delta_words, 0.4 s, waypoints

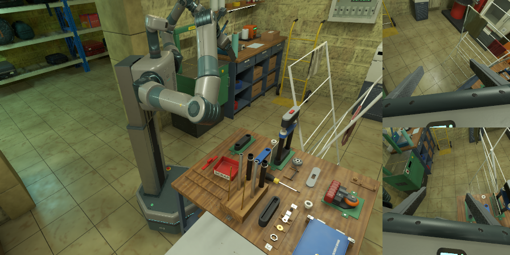R 140 301 1079, 37 65 66, 63 35 -69, 109. L 139 282 1718, 75 66 -3, 26 -34 -90, 128. Base. Camera 1709, -4 56 83, 100 7 0

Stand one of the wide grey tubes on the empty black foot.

R right 29 down 69 near 97 tipnear 7 cw 10 tipleft 4 close 15 L right 0 B500500500
